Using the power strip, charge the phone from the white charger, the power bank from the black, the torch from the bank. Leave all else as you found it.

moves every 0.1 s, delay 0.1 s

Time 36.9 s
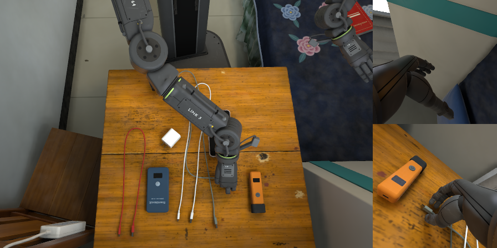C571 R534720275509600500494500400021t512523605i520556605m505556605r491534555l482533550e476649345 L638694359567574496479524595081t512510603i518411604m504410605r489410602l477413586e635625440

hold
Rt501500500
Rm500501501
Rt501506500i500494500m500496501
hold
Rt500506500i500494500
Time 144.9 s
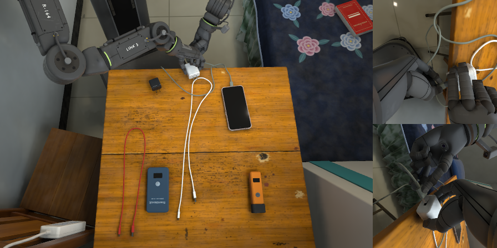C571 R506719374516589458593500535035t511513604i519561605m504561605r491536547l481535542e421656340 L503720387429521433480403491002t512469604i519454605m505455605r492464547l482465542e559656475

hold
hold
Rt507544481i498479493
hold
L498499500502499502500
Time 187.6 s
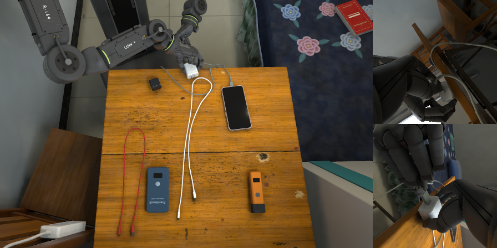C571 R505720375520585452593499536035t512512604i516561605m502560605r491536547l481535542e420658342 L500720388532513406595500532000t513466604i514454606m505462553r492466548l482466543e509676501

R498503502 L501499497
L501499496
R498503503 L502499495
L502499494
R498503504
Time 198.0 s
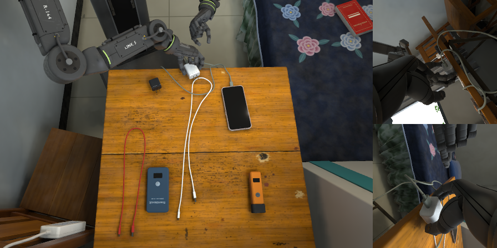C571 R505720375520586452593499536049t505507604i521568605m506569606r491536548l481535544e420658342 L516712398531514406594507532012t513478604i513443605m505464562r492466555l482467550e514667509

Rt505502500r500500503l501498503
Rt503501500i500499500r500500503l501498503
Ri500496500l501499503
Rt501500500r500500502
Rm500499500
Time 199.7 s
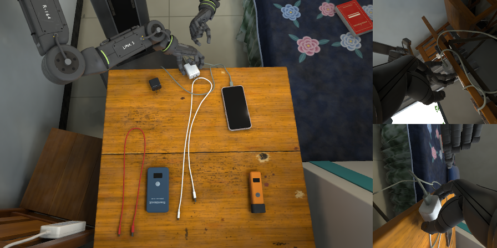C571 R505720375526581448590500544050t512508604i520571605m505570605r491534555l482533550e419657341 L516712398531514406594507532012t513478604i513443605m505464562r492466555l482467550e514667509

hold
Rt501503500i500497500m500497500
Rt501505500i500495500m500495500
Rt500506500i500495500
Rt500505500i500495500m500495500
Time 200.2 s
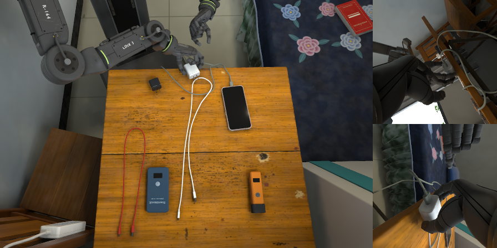C571 R505719374527581447589500545047t512509604i520569605m505569605r491534555l482533550e419657341 L516712398531514406594507532012t513478604i513443605m505464562r492466555l482467550e514667509

Rt500504500i500495500m500495500
Rt500499500i501500500m500498500
Rt501513498i500495499m500495499r500500499
Rt502527494i499489498m500490497r500500497l501500498
Rt503536488i498483496m499485495
Rm499484494
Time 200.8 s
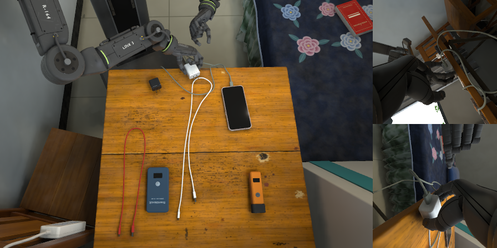C571 R505719374526581447589500545037t513515604i520564605m506564605r491534553l482533549e419657341 L516712398531514406594507532012t513478604i513443605m505464562r492466555l482467550e514667509

Rt503535487i498480495m499482493r500500498l501500498
Rr500500498
Rm500482494r500500498l500500498
hold
Rr500500498l500500498
Re495508503
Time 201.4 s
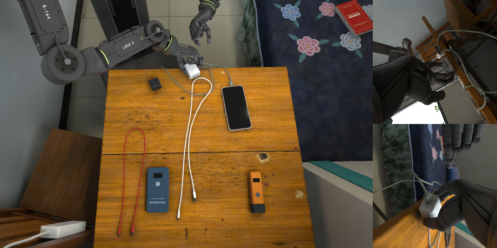C571 R505719374526581447589500545036t512515604i520564605m505564605r492534550l482533546e419657341 L516712398531514406594507532012t513478604i513443605m505464562r492466555l482467550e514667509

Re483523510
R499499501t504535487r500501498l500501499e473538519
Re468546528
R499500500e468548535
Re470547541
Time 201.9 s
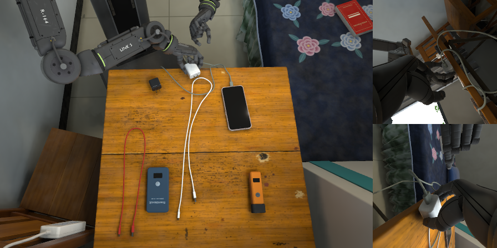C571 R505719375526581448589500545036t513515604i520564605m506564605r492534548l482533544e413666345 L516712398531514406594507532012t513478604i513443605m505464562r492466555l482467550e514667509

Re473545546
Re477543550
Re481539554
Re487529545
hold
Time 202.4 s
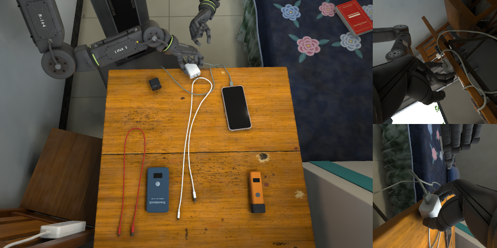C571 R505719375526581448589500545036t513515604i520564605m506564605r492534548l482534543e403684363 L516713398531514406594507532012t513478604i513443605m505464562r492466555l482467550e514667509

hold
hold
hold
hold
R499496500 L500498499498500495500
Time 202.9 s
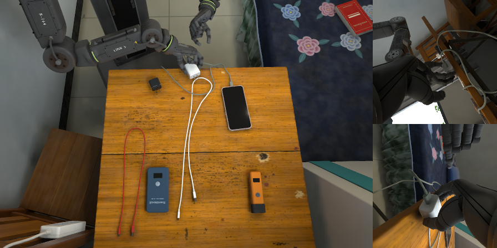C571 R505719374526581447589500545036t513515604i520564605m506564605r492534548l482534543e401688370 L516712398531514406594507532012t513478604i513443605m505464562r492466555l482467550e514667509

R499493500 L501496499495501490500
R499489500 L501493497492502483500
R499487500 L502491497489503478500
R499485500 L503490496487503474500
R499483500 L504489495486503471500
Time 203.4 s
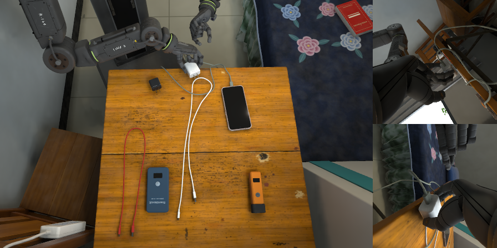C571 R505717374526581447589500545036t513515604i520564605m506564605r492534548l482534543e401688370 L516710398531502405595495530012t513478604i513443605m505464562r492466555l482467550e511668508

R499481500 L504489495485503470500
R498479499 L504488495485503469500
R498477497 L504488495485504469500
R497476496 L505487494485504469500
R497475495 L505487494485504469500
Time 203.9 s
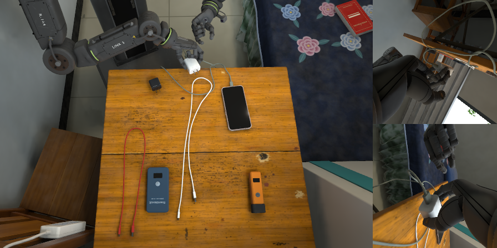C571 R504709374527581447589500545036t513515604i520564605m506564605r492534548l482534543e402687367 L518705396521472406588463530012t513478604i513443605m505464562r492466555l482467550e506672506

R497473495 L505487494485503469500
R496473495 L505487494485503469500
R496473495 L505487494485503469500
R496473495 L505487494485503469500
R495474494500501500500 L505487494484503469500
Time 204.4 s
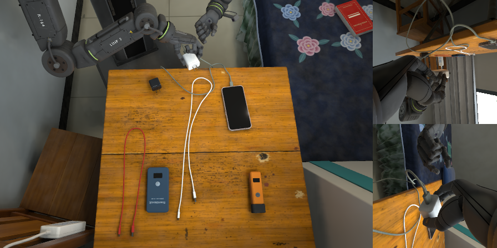C571 R503699372527581447589500545036t513515604i520564605m506564605r492534548l482534543e404684364 L519699393498448414567436537012t513478604i513443605m505464562r492466555l482467550e505676502

R493474493 L505487495483503470500
R491476491500502500500 L504488496483502470500
R489478490501502500500 L503488496483502470500
R487480488500503500500e494489485 L502488496482502470500
R484484486500504500500e490484479 L502488496482502471500
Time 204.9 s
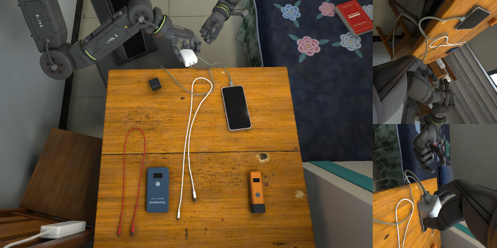C571 R501689369526581447590500544036t513515604i520564605m506564605r492534548l482534543e405682360 L521694392470437429539424552012t513478604i513443605m505464562r492466555l482467550e505680497

R482486485500504500500e486480475 L503488497482502471500
R481489484501504500500e484478475 L503487497482501471500
R480490484501505500500e482476476 L503487497481501471500
R480491484500505500500e481475477 L502487496481502471500
R480491484500505500500e481474478 L502487497482502471500
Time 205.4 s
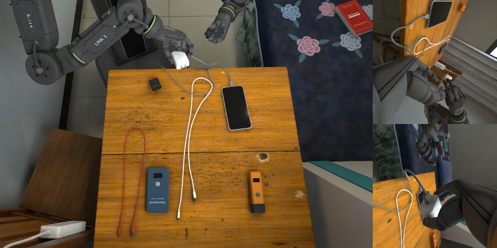C571 R494684363523581446592500539036t513515604i520564605m506564605r492534548l482534543e399674351 L521689391443438446510429570012t513478604i513443605m505464562r492466555l482467550e505684492

R480492484500505500500e480474480 L502486497482502471500
R480492484501505501500e480478485 L502486497482501471500e513502492
R480492484501505501500 L502486497481501471500e518499494
R480492484501505500500 L502487497481501471500
R480492484500505500500 L503487497481502471500e516500492
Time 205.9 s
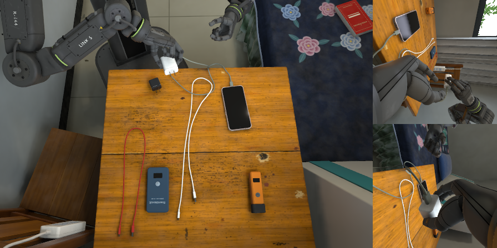C571 R486681356519582445595500532036t513515604i520564605m506564605r492534548l482534543e391665344 L521685390419455462487451586012t513478604i513443605m505464562r492466555l482467550e509686488

R480491484500505500500 L503488497480502471500e519498493
R480492484500505500500 L503488497480502472500e518499493
R481492484500505500500 L503489497479501473500e519497494
R480492484500504500500 L502489497479501473500e518497495
R480491484500504501500 L502489497479502473500e517497494
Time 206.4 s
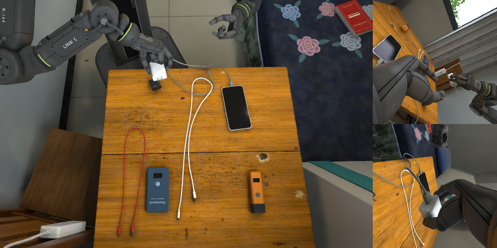C571 R478678349515582445597500526036t513515604i520564605m506564605r492534548l482534543e382661343 L522681388406481473476484596012t513478604i513443605m505464562r492466555l482467550e516686485

R480492484500505501500 L502489498479502472500e518495495
R480492484500505501500 L502489498479502473500e517496495
R480492484500505500500 L502489498479502473500e516495495
R480492484500505500500 L502489498479502473500e517494497
R480492484500505500500 L501488498479502473500e515495496
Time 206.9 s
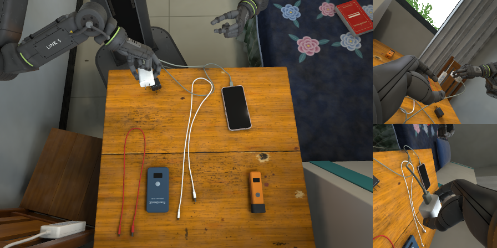C571 R470675343511582444598500519036t513515604i520564605m506564605r492534548l482534543e373656343 L523678387403510477479522595012t513478604i513443605m505464562r492466555l482467550e523684483

R480492484500505500500 L501489498479501473500e512497496
R480492484500505501500 L501489498478502473500e513494498
R480492484500505500500 L501489499478502473500e513494498
R480491484500505500500 L502489498478502473500e510496495
R480492484500505500500 L503489498478502473500e511496496
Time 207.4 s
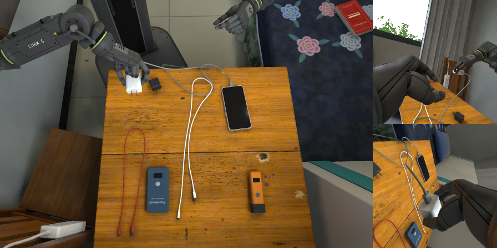C571 R463672337507582444599500513036t513515604i520564605m506564605r492534548l482534543e365651344 L524675386411536472494551586012t513478604i513443605m505464562r492466555l482467550e529682482

R480492484501505500500 L503489498478503474500e513494496
R481492485501505500500 L503490498478503475500e511496495
R486494489 L502492498484503482500
hold
L500498500
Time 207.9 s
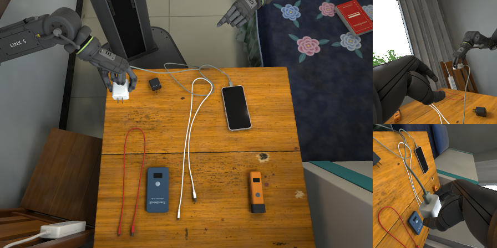C571 R455669330503583444600500506036t513515604i520564605m506564605r492534548l482534543e357645347 L526671385428556460521573565012t513478604i513443605m505464562r492466555l482467550e533680480

hold
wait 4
L499499502
Rt505535487r500501499l500501499
hold
L500499501
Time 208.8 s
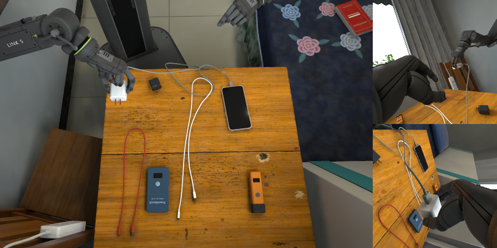C571 R454669329503583444600500505036t513515604i520564605m506564605r492535547l482534543e357645347 L526670385429557459524574562012t513478604i513443605m505464562r492466555l482467550e533680480

hold
hold
R494497496500501500500 L501496500493501492500e507494502
R488495491500503500500 L502493499486502484500e510493501
R484493487500504500500 L502491498480503478500e512492500
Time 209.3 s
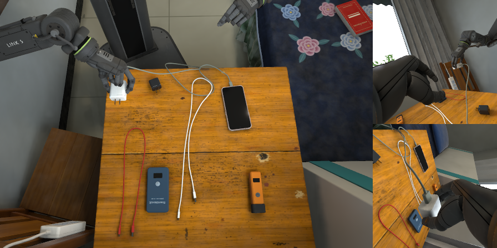C571 R454669329503583444600500505036t515515605i520564605m506563605r492535547l482535543e356644347 L527670385430558458526575561012t513478604i513443605m505464562r492466555l482467550e534680480

R483493486500504500500t502535486r500501500l500501500 L503490498478503476500e513491500
R483493486500504500500 L503490497477503475500e511493498
R484493488500504501500 L503490497477503474500e511492499
R486494489 L503490498477504474500e511492500
R488494490500503500500 L503490498477504474500e508494499
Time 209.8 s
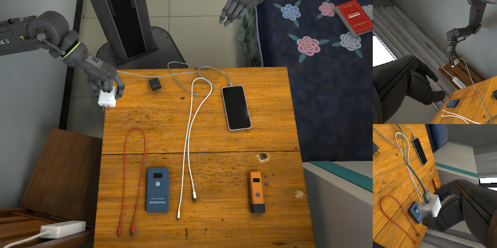C571 R448666324500583444600500500036t515515604i520564605m506563605r492536547l481535542e351639350 L528667383446563445550577540012t513478604i513443605m505464562r492466555l482467550e538676480

R489495492500503500500t501535487 L503491498478503476500e506495499
R490496493 L503492498480503479500e508492501
R492496494500502500500 L503494499484502482500e507493502
R494497495 L502495499488502486500e505496501
R496498497500501500500 L501497500
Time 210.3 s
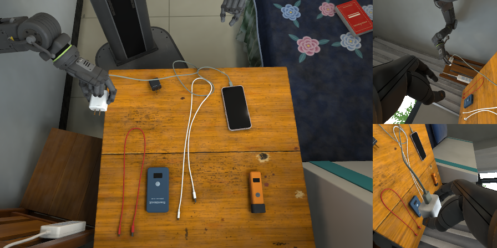C571 R443665320497583445600501497036t513515604i520564605m506563605r492536547l481536543e348636352 L530664381464559428575564515012t513478604i513443605m505464562r492466555l482467550e542673480

L500498500496501496500
hold
R499499501
hold
hold
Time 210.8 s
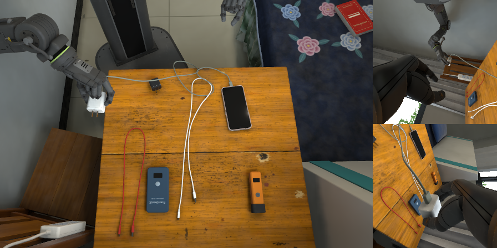C571 R442664319497583445600501496036t513515604i520564605m506563605r492536547l481536543e347636352 L531663381468556423581558508012t513478604i513443605m505464562r492466555l482467550e542673480

hold
hold
R500499502
hold
hold
R500499501
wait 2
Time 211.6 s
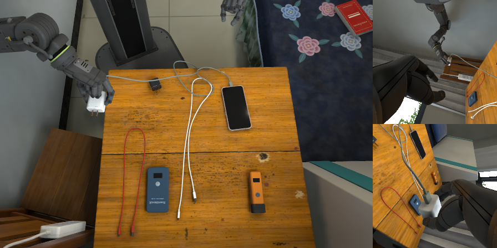C571 R442664319497583445600501495036t513515604i520564605m506563605r492536547l481536543e347636352 L531663381468556423581558508012t513478604i513443605m505464562r492466555l482467550e542673480

Re502504500
R500499501e503516502
Re506527504
Re510537506
Re513543508
Re518549510
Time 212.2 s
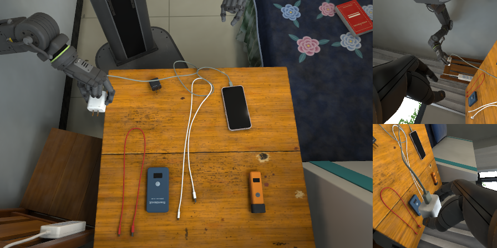C571 R442664319497583445600501496036t513515604i520564605m506563605r492536547l481536543e349642353 L531663381468556423581558508012t513478604i513443605m505464562r492466555l482467550e542673480

Re524554512
Re527552513
hold
hold
hold
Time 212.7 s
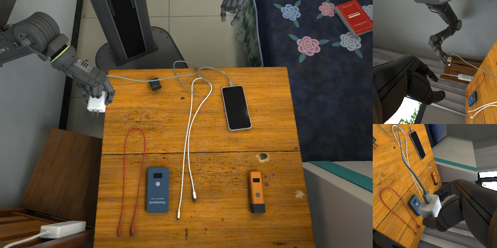C571 R442664319497583445600501496036t513515604i520564605m506563605r492536547l481536543e357661357 L531663381468556423581558508012t513478604i513443605m505464562r492466555l482467550e542673480

Re503505501
hold
hold
B500500501
B498496511
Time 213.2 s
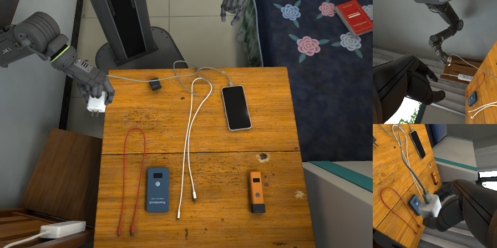C571 R442664319497583445600501496036t513515604i520564605m506563605r492536547l481536543e358663358 L531663381468556423581558508012t513478604i513443605m505464562r492466555l482467550e542673480

B493488528
Rt501535487i498481496 B489480545
B488476554
B488476555
R500500499 B489479548
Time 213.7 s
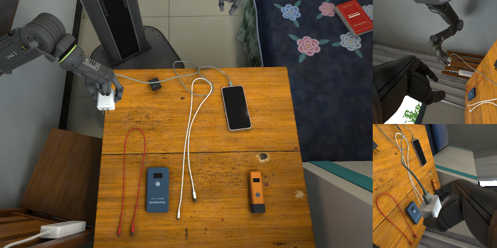C571 R448664321504583445600501508036t512515604i520564605m506564605r492536547l481536543e361663349 L529662393478556420580558518012t513478604i513443605m505464562r492466555l482467550e529673492

B492486534
B497494515
hold
hold
Rt505535487
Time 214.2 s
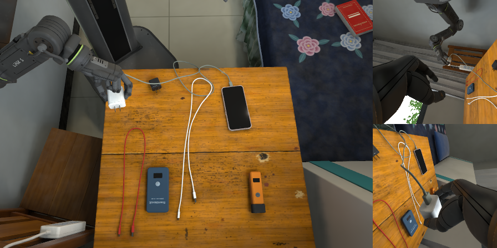C571 R454664322509583445598501518036t511516604i520564606m506564605r492536547l481536543e364663341 L527663402486556418577558526012t513478604i513443605m505464562r492466555l482467550e516673501

hold
hold
hold
hold
hold
R499503501e500504500 L499503501e500504500
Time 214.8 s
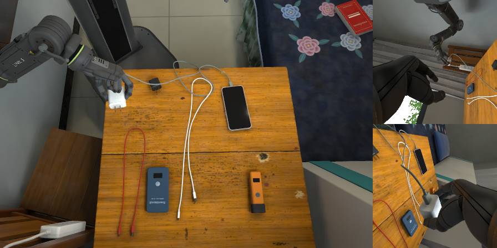C571 R454664322509583445598501518036t512515604i520564606m506564605r492536547l481536543e364663341 L527663402486556418577558526012t513478604i513443605m505464562r492466555l482467550e516673501

R499510501e500511500 L499511501e500511500
R499520501e500520500 L499520501e500520500
R499528500e499527501 L499528500e499527500
R500533500e498530502 L500533500e498530499
R500531500t505535487i498481495e499529502 L500532500e498530499
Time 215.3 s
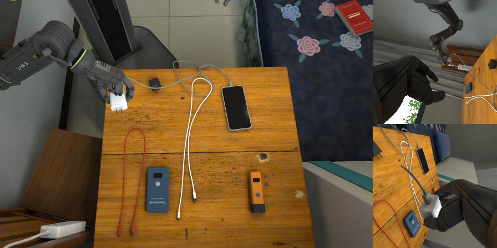C571 R454670322509583445598501518036t512515604i520564606m506564605r492536547l481536543e364668341 L527668402486556418578558526012t513478604i513443605m505464562r492466555l482467550e516678501

R499528501e499528501 L499529501e499528500
R499527501e500528500 L499527501e500527500
R499527501e500528500 L499526501e501527500
R499527501e500528500 L500526501e501528500
R500526501e501528499 L500526501e501528500
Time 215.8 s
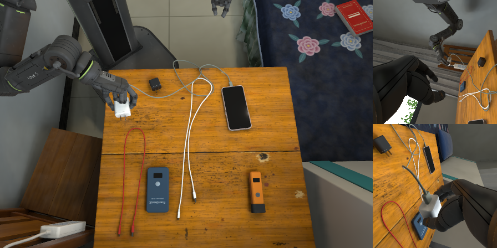C571 R454682322509583445598501518036t513515604i520564606m506564605r492536547l481536543e363680342 L527680402486556418577558526012t513478604i513443605m505464562r492466555l482467550e515690501

R499523501e502527497 L499523501e502527500
R499516501e503521497 L499516500e503521500
hold
hold
hold
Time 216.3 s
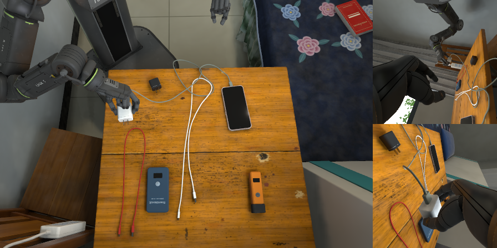C571 R454690322509583445598501518036t513515604i520564606m506564605r492536547l481536543e364689341 L527689402486556418577558526012t513478604i513443605m505464562r492466555l482467550e516699501

R500500500
hold
hold
hold
R496498491e492490497
R493496479501501500500e484478493
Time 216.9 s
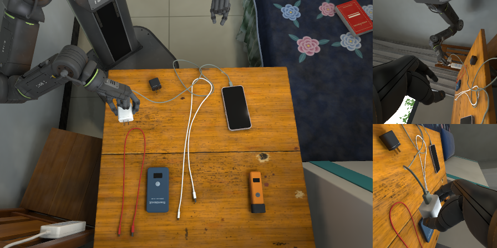C571 R454690322509583445598501518036t513515604i520564606m506564605r492536547l481536543e364690341 L527689402486556418577558526012t513478604i513443605m505464562r492466555l482467550e516700501

R488496464e475463490
R483497453502502500500e472458491
R477502446502503499500
R471509443502504499500
R466518444501505499500
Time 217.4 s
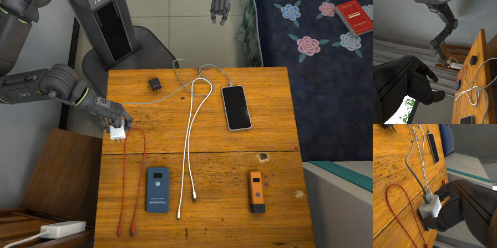C571 R449690308508584447599501516036t513515604i520564606m506564605r492536547l481536543e355678338 L527689402486556418577558526012t513478604i513443605m505464562r492466555l482467550e516700501

R463525447500505499500
R461532453499506499500
R459537458499506500500
R457540463498506500500
R456543466498507501500
